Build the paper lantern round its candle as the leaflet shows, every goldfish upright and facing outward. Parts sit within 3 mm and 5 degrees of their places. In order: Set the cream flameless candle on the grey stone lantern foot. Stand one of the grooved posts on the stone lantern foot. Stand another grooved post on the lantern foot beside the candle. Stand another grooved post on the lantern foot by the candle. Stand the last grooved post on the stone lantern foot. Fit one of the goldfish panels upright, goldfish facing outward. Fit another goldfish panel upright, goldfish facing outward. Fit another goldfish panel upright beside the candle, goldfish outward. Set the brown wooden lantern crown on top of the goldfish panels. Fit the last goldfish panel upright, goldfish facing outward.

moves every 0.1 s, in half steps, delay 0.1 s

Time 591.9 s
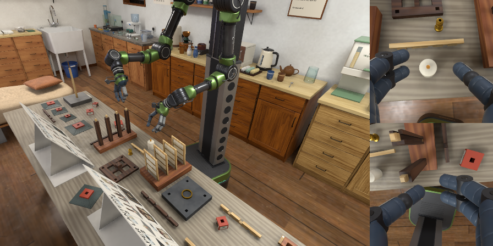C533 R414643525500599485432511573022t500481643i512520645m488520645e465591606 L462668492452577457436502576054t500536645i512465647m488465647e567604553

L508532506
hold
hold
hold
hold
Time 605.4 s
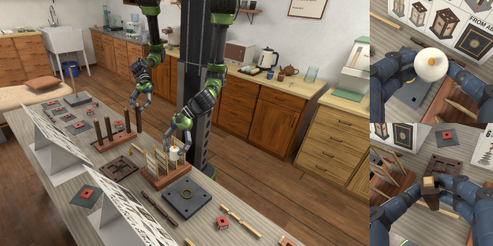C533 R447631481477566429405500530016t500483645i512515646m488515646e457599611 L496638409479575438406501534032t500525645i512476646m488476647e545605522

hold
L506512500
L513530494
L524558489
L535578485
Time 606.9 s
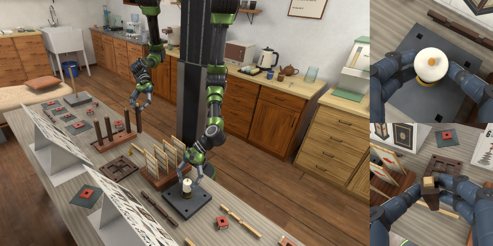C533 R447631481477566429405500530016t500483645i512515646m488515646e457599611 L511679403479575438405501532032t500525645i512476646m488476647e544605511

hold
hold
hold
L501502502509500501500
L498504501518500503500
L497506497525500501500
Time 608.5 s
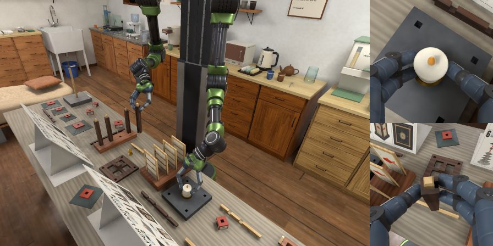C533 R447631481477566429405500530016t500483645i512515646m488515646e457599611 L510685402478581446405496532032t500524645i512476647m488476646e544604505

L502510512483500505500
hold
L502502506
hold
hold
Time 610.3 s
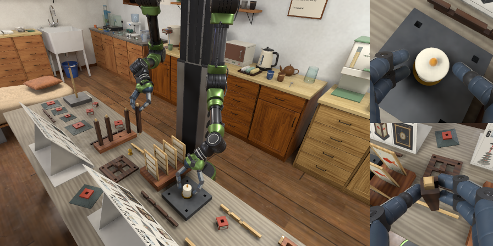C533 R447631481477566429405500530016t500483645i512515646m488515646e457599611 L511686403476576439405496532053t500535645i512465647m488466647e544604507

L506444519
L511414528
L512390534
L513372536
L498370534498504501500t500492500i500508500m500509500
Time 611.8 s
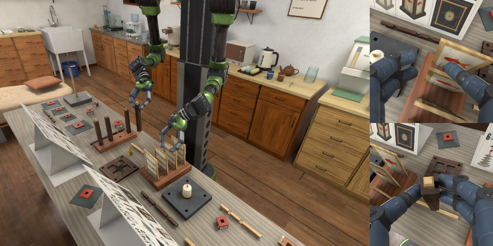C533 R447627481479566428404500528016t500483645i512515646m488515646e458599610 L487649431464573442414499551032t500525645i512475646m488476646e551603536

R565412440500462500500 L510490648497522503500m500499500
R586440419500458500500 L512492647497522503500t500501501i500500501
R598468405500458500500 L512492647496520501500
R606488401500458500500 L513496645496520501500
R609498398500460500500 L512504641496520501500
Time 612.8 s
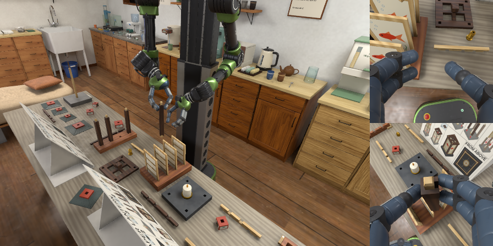C533 R481613450516566427402499478016t500483645i512515646m488515646e452604567 L489651481450569449429501571032t500525646i512476647m488476646e576587565

R608514396500458500500
R602530404500458500500
R594556412500458500500
R576586428499460498500
R556614449499464498500
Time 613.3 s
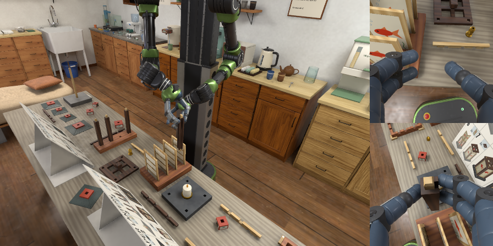C533 R502617430536567434412500452016t500483645i512515646m488515646e456597541 L489654481449570449430501572032t500525646i512476647m488476646e576587565

R530632470499470498500
R513642488500476500500
R501632498500480500500
R499610502500486500500
R497576505500490500500
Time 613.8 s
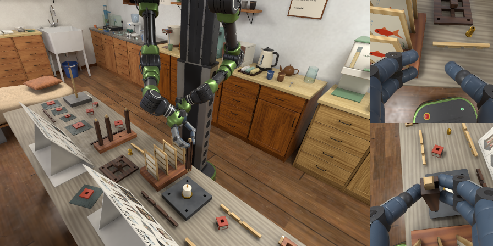C533 R510642422549566443424500435016t500483645i512515646m488515646e458589527 L489654481449570450430501572032t500525646i512476647m488476646e575587565

R499544504
hold
hold
hold
hold
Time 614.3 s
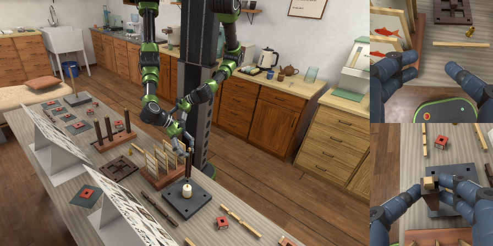C533 R510652422551566445427500432016t500483645i512515646m488515646e459586522 L489654481449570450430500572032t500525646i512476647m488476646e575587565

R499506502
R497514503500502500500
R497518503
R499518502
R499516502
R499516502
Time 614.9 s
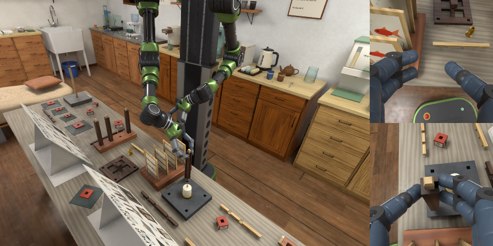C533 R510655422551566445426500432016t500483645i512515646m488515646e459584520 L489654481449570450430500572032t500525646i512476647m488476646e575587565

R499516504
R501516502
R501512504
hold
R499502504
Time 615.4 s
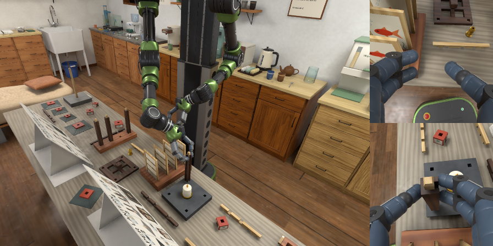C533 R510658422551566445426500432016t500483645i512515646m488515646e459583518 L489654481449570450430500572032t500525646i512476647m488476646e575587565

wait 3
Rt500506498i500495498m500495498
Rt500502499i500498499m500498499
Rt500499500i500501500m500501500
Rt500498500i500502500m500502500
Rt500497500i500503500m500503500
Rt500496500i500504500m500504500
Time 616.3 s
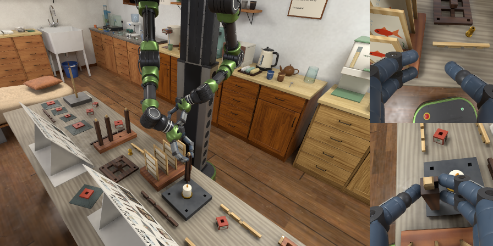C533 R510658422551567445426500432019t500481645i512517647m488517647e459583518 L489654481449570450430500572032t500525646i512476647m488476646e575587565

Rt500494500i500507500m500507500
Rt500496500
hold
hold
R499496502t500499500
R496482507
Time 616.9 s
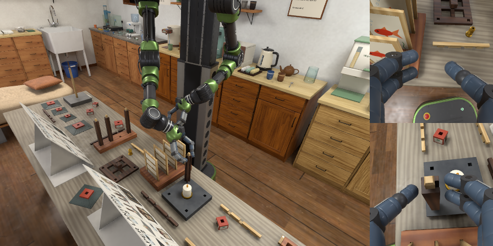C533 R510658422551567445426500432032t500475645i512524647m488524647e459583518 L489654481449570450430500572032t500525646i512476647m488476646e575587565

R490460514
R480432523
R472406532
R456396541498504501500
R438398550498512501500
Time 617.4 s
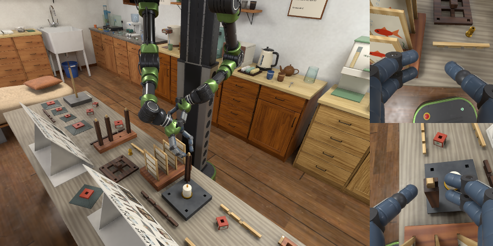C533 R507648425551567445426500432033t500474645i512524647m488524647e457591529 L489654481449570450430500572032t500525646i512476647m488476646e575587565

R413420558500522500500
R394444564499530498500
R378464567500536500500
R372474567500540500500
R370478567500542500500
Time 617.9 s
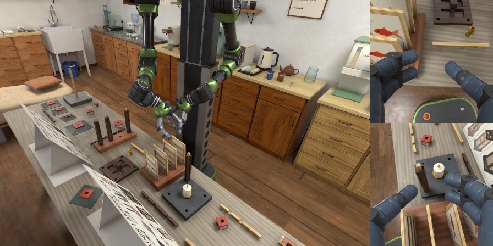C533 R491635435542566439418500443033t500474645i512524647m488524647e452599545 L489654481449570450430500572032t500525646i512476647m488476646e575587565

R372480567502542499500
R372480567500542500500
R372480567500542500500
R372480567500542500500
R372480567502542501500 L497498503
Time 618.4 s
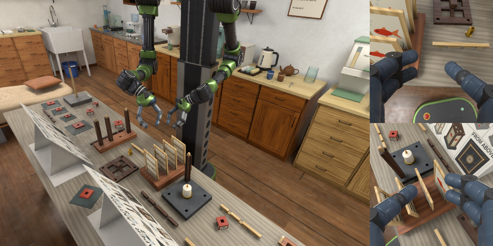C533 R463631448522567429404501471033t500474645i512524647m488524647e449604568 L489654481449570450430500572032t500525646i512476647m488476646e575587565

R373480564502542501500 L481494506
R373480564502542501500 L459488510
R375482563500542500500 L427482516
R377482563500540500500 L400476522
R376482561501542502500 L377468527499498502500
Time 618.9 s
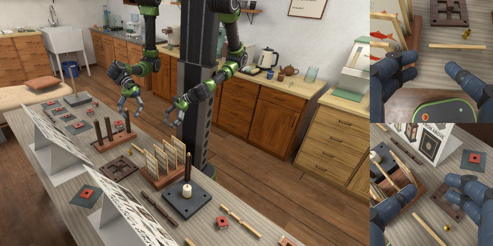C533 R440627459504568426400501495033t500474645i512524647m488524647e451605578 L484652483449570450430501572032t500525646i512476647m488476646e581588558

R375480562502542501500 L364464533
R371480563502542501500 L356460536
R369480563502542499500 L353460539499500504500
R371480565500542500500 L353460539
R371480565500542500500 L355462538
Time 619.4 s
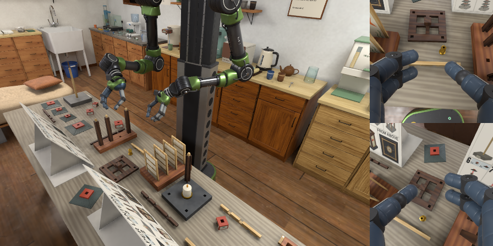C533 R412623472482568429403501525033t500474645i512524647m488524647e455605583 L456645488449569448430501571032t500525646i512476647m488476646e577599528

R373480564501542502500 L356462536
R373480564502542501500 L356462536501500502500
R373480562502542501500 L358462535
R373478562502542501500 L358464535499500502500
R375480562502542501500 L362470534
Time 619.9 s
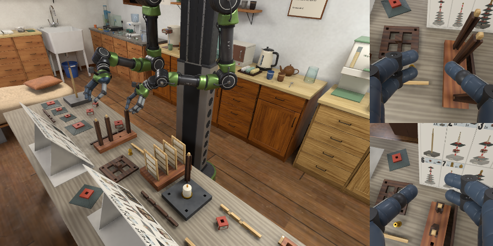C533 R387620484464569437414501551033t500474645i512524647m488524647e455605581 L428639495448568448429500571032t500525646i512476647m488476646e552605520

R378480560502540501500 L368480532
R397482553500534500500 L399504525
R419484544500528500500 L436528516
R450490528 L471532509500500500500
R477494515501510502500
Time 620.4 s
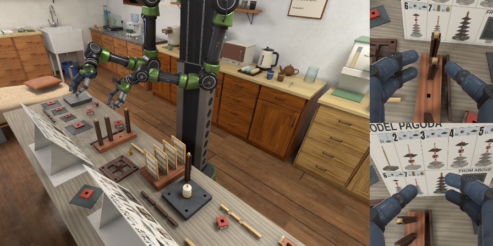C533 R366617494451569447427501568033t500474645i512524647m488524647e451605578 L407637499448567447429500571032t500525646i512476647m488476646e535604519

L501508502
hold
hold
R502498499
hold
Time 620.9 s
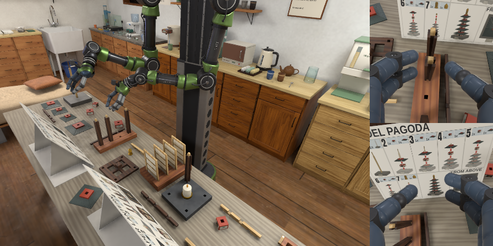C533 R363616496449569449430500571033t500474645i512524647m488524647e450605577 L405640500448567447429500571032t500525646i512476647m488476646e533604519

hold
hold
R506496498 L504498499
hold
L504498499
hold
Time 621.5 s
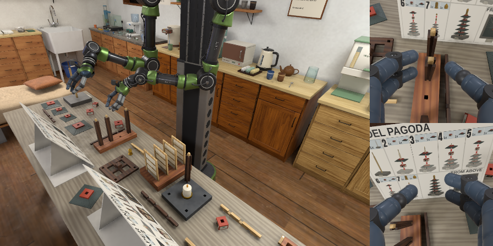C533 R363616495449569449430500571033t500474645i512524647m488524647e450605577 L405640499448567447429500571032t500525646i512476647m488476646e533604519

hold
L499514498
L496532495
L491554490501500502500
L487566485
L485566486
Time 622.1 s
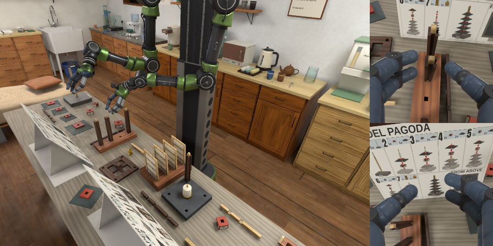C533 R363616495449569449430500571033t500474645i512524647m488524647e450605577 L404647498448567448429500571032t500525646i512476647m488476646e532604519

L487558485
L487546485
L490540486
L493528492
hold
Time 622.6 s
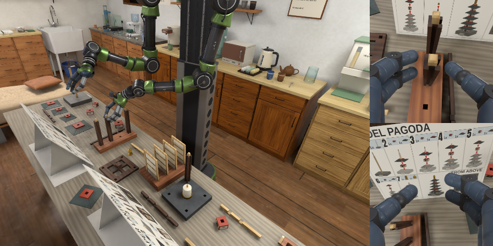C533 R363616495449569449430500571033t500474645i512524647m488524647e450605577 L401656495448567448429500571032t500525646i512476647m488476646e528603518

hold
hold
hold
Lt500494500i500505500m500504501
hold
Lt500494500i500506500m500505500
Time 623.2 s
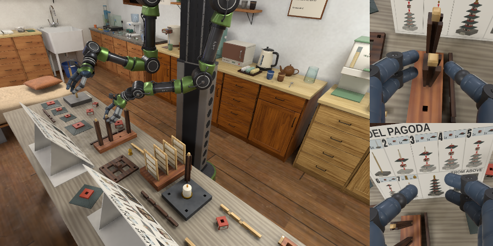C533 R363616495449569449430500571033t500474645i512524647m488524647e450605577 L401658495448567448429500571028t500523646i512478647m488477647e527603518

Lt500494500i500506500m500506500
Lt500494500i500506500m500506500
Lt500494500i500506500m500505500
Lt500499499i500502499m500501499
Lt500496498i500504498m500503498
Lt500492496i500506497m500506497
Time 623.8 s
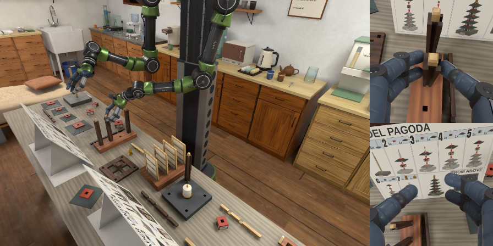C533 R363616495449569449430500571033t500474645i512524647m488524647e450605577 L401658495447567448429500571016t500517646i512484648m488483647e527603518

Lt500490496i500507497m500507498
hold
Li500507498
hold
hold
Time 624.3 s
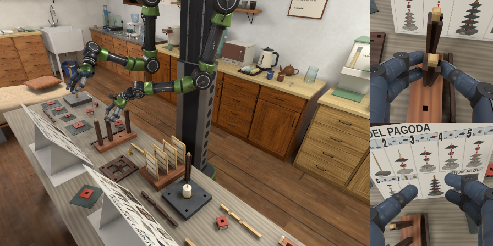C533 R363616495449569449430500571033t500474645i512524647m488524647e450605577 L401658495448567448429500571015t500516645i512484647m488484647e527603518

R520508496 L502482499
R539518492 L504466499
R571536487 L515446493500504500500
R595548483 L533438484500508500500
R616558477 L562444464500516500500
R625562476499498502500 L590458447500522500500
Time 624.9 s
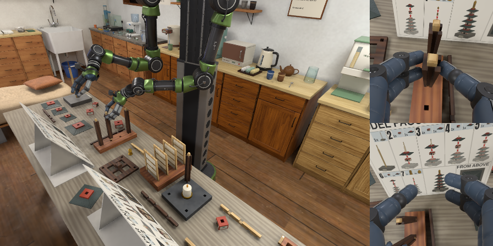C533 R371621494449569449430500571033t500474645i512524647m488524647e456605581 L402651494447567449430500572015t500515645i512484647m488484647e530604518

R621570478 L608468437500528500500
R609578479 L615474433500532500500
R578578487 L615474433500532500500
R548570492 L615474433498532501500
R521548500 L615474433499532502500
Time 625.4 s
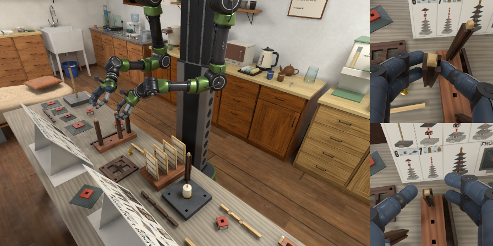C533 R393636489448569449430500571033t500474645i512524647m488524647e466602595 L424644482438568460446500584014t500515645i512484647m488484647e549605521

R509526501 L615476433499532502500
L614476434500532500500
L608478436500530500500
L592480445499524498500
L573488459499518498500
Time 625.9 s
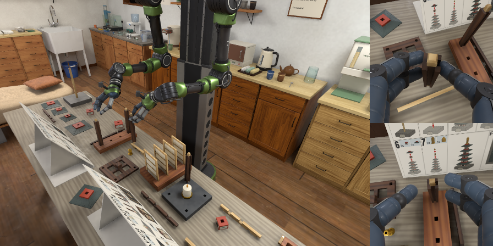C533 R395641489448569449429500571033t500474645i512524647m488524647e466602596 L443640470430567473464499593014t500515645i512484647m488484647e553604526

L544492474499512498500
hold
L509498495
hold
L502500501
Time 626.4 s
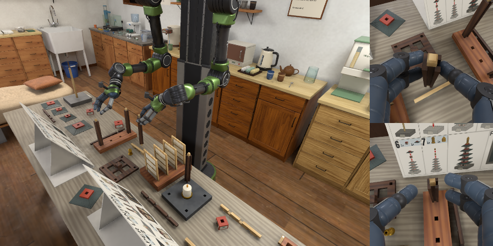C533 R395641489449569449429500571033t500474645i512524647m488524647e466602596 L452638465428567479472499596014t500515645i512484647m488484647e551604527

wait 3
L501500502
hold
R501500502 Lt500492498i500508497m500507498
hold
hold
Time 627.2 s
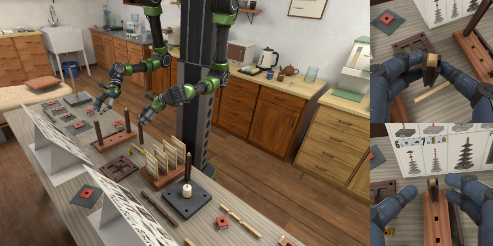C533 R395641489449569449429500571033t500474645i512524647m488524647e466602596 L452639465429567479472500596014t500516645i512484647m488484647e551604527

R498514499498500501500
R492532494
R488552489498502501500
R483564486
R483564484
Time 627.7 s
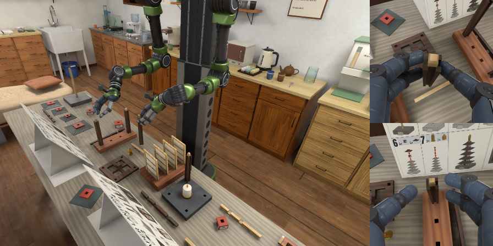C533 R393647487448568448430500571033t500474645i512524647m488524647e465603594 L452639465429567479472500596014t500516646i512484647m488484647e551604527

R483556484
R486548488
R488540489
R492528494
R497514497
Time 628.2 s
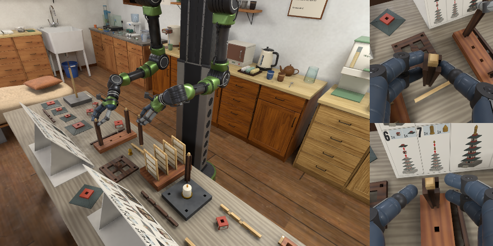C533 R390656485448568449430500571033t500474645i512524647m488524647e462603591 L452639465429567479472500596014t500516646i512484647m488484647e551604527

hold
hold
Rt500503500i500496500m500496500
Rt500504500i500495500m500495500
Rt500504500i500495500m500495500
Rt500504500i500495500m500495500
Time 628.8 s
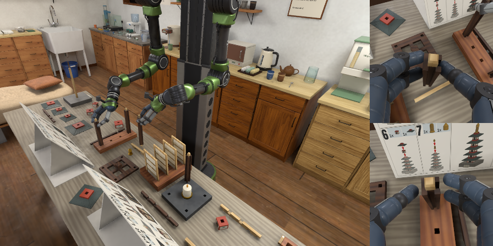C533 R390658484448568449430500571027t500477645i512521647m488521647e462604590 L452639465429567479472500596014t500516646i512484647m488484647e551604527

Rt500504500i500495500m500495500
Rt500504500i500495500m500495500
Rt500504500i500495500m500495500
Rt500499500i500498500m500495500
Rt500502499i500498499m500498499
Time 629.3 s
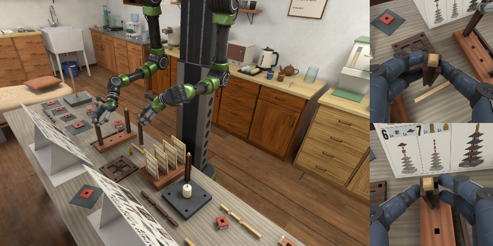C533 R390658484448568449430500571018t500481645i512516647m488516647e462604590 L452639465429567479472500596014t500516646i512484647m488484647e551604527

Rt500506498i500496498m500496498
Rt500510497i500494498m500495498
Ri500495498m500495498
Ri500494498m500494498
hold
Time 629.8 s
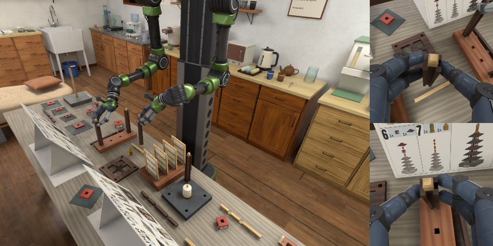C533 R390658484448568449430500571016t500482645i512515646m488515647e462604590 L452639465429567479472500596014t500516646i512484647m488484647e551604527

hold
R501482502 L480494498500504500500
R500464500 L458488492498508501500
R498436492500496500500 L424480484498516501500
R495416483500490500500 L397474479498522501500
R489398464500480500500 L379468472498526501500
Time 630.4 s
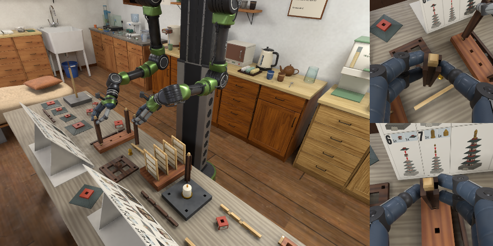C533 R390650483449568448429500570016t500482645i512515647m488515647e461604590 L443636463428567483478500598014t500516646i512484647m488484647e545605519

R484388446500472500500 L372466472498526501500
R478386436500466500500 L388470476498524499500
R478388434500464500500 L411476481498518499500
R483404445500468500500 L446484489498512501500
R487424458500474500500
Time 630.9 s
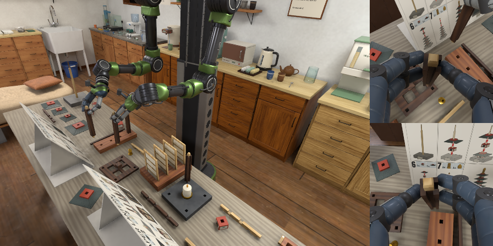C533 R386629471461568438416500554016t500482645i512515646m488515647e451605578 L422632458426567493493502600014t500516646i512484647m488484647e528602503

R494452475
R498472488 L501496502
L502496501500500500500
hold
hold
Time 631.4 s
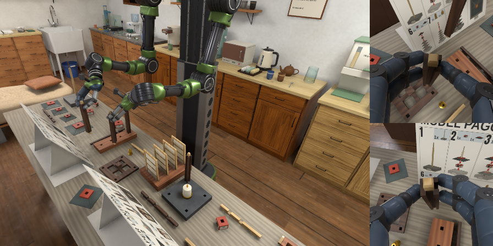C533 R385623468465568436412500548016t500482645i512515647m488515647e447605574 L421631458426567494494502600014t500516646i512484647m488484647e527602502

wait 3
R502498501
hold
hold
B500501499
B501505497
B501512495
B502518492
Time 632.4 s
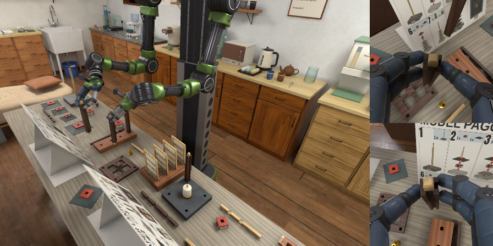C533 R385624468465568436413501549016t500482645i512515647m488515647e449605573 L421631458426567494494502600014t500516646i512484647m488484647e528602501

B502524489
B503530485
B504537482
B505542480
B506547478
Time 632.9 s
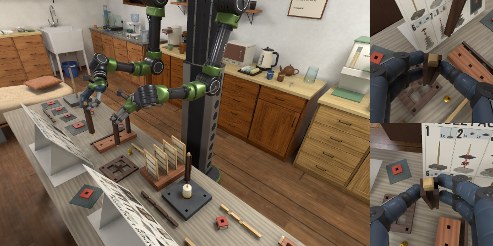C533 R391623465462568437415500552016t500482645i512515646m488515647e458605568 L427631454426567498498502600014t500516646i512484647m488484647e535602493

B506552475
B507556473
B507560471
B508564469
B508568467
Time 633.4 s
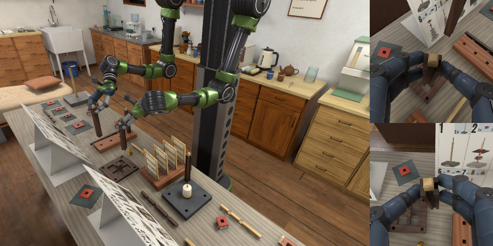C533 R403623458457568441420500560016t500482645i512515647m488515647e479605555 L438631444426567504507502600014t500516646i512484647m488484647e548602473

B509570467
B509572466
B510574464
B510576463
B510576463
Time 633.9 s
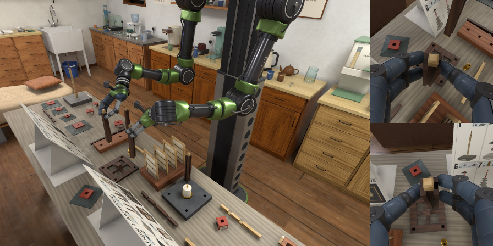C533 R420623447449568447429500570016t500482645i512515647m488515647e511605529 L452631428427567514521502598014t500516646i512484647m488484647e567602439

B509576464
B510575464
B510575464
B510573465
B509571466
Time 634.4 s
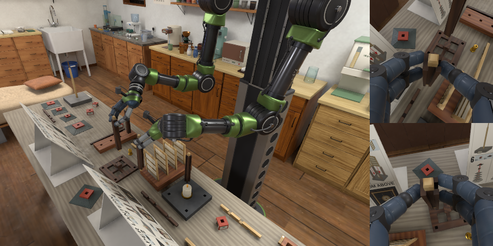C533 R435623433443568455438500579016t500482645i512515647m488515647e535605504 L464631410429567524533502594014t500516646i512484647m488484647e579602406

B508568467
B508566468
B507562470
B507558472
B506554474
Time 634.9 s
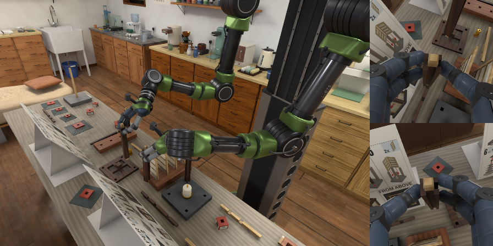C533 R445623421438568461447500585016t500482645i512515647m488515647e550605484 L472631395432567531543502590014t500516646i512484647m488484647e586602383

B506549477
B505544479
B505539481
Rm500493497 B504533484
B503527487
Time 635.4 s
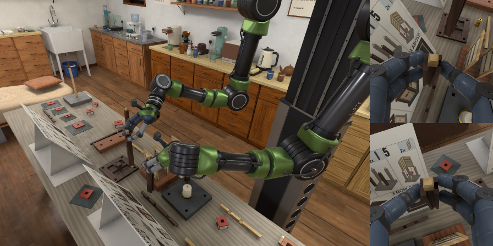C533 R452623411435568466454500589016t500482645i512515647m488515647e562605465 L477631383435567536550502587014t500516646i512484647m488484647e589602361

B502521490
B501515493
B501508496
hold
hold
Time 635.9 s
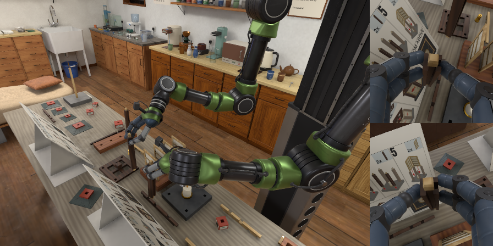C533 R455623406434568468457500590016t500482645i512515646m488515646e567605457 L479631377436567538553502585014t500516646i512484647m488484647e590602353

hold
hold
hold
hold
L510506512500504500500t500491496i500507498
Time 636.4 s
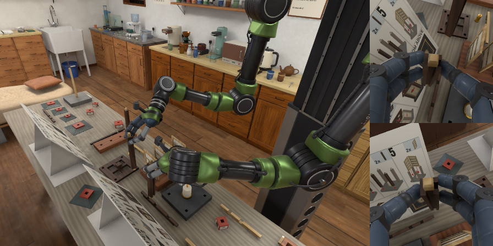C533 R455624407434568468457500590016t500482645i512515646m488515646e567605457 L478631378436567538553502585014t500516646i512484647m488484647e590602353

L518514526500506500500
L532528551500512500500
L542538569500516500500
L551548585500522500500
L555554590500524500500
